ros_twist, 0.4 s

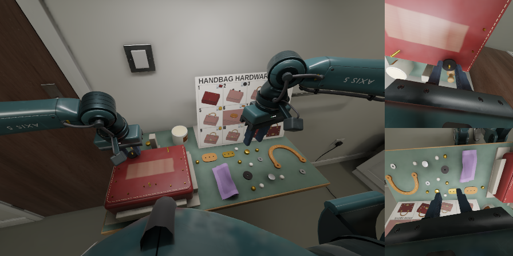R 353 -249 173, -1 0 -100, -18 98 0, 35. L 419 138 112, 21 0 -98, -1 100 0, 31. Base. Head -10 43. Camera 111 -15 481, 72 -13 -68, -18 -98 0

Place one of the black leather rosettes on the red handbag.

right_twist: {linear: {x: 0.000, y: 0.000, z: 0.000}, angular: {x: 0.00, y: 0.00, z: 0.00}}
right_gripper: {position: 0.035}
left_twist: {linear: {x: 0.000, y: 0.000, z: -0.028}, angular: {x: 0.00, y: 0.00, z: 0.00}}
left_gripper: {position: 0.000}
cmd_vel: {linear: {x: 0.000, y: 0.000}, angular: {z: 0.000}}
head: {pan: 0.00, tilt: 0.00}
